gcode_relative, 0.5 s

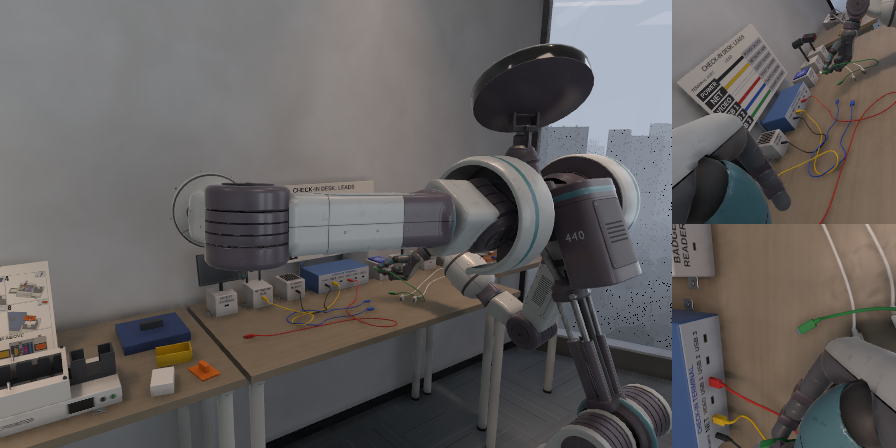R 793 -173 928, 59 80 -10, 16 -24 -96, 0, tips 24 45 153, 27 68 155, 9 56 78. L 596 482 1088, 16 -10 -98, -60 78 -18, 10, tips 22 -37 154, 23 -79 155, 9 -55 93. Base. Camera -472 917 1425, 81 -55 -18, -56 -83 0

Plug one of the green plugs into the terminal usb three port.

T1 G91 G1 X46.3 Y-20.1 Z-21.7 A9.6 B14.1 C-11.3 S0.0
T2 G91 G1 X0.0 Y0.0 Z0.0 A0.0 B0.0 C0.0 S9.5
